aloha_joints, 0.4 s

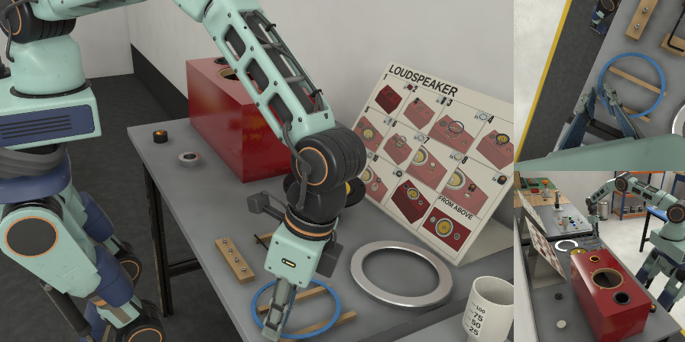R joints 59 70 -13 61 9 61 -19, 259 -543 36, -14 14 -98, 77 64 -2, 20. Torso joints 396. Base. Camera 16 -979 549, 38 80 -47, 90 -43 0
[1.026, 1.218, -0.222, 1.056, 0.158, 1.069, -0.330, 0.14, 0.396, 0.000, 0.000, 0.000]

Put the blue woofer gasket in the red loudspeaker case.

[1.028, 1.229, -0.221, 1.054, 0.160, 1.059, -0.330, 0.14, 0.396, 0.000, 0.000, 0.000]
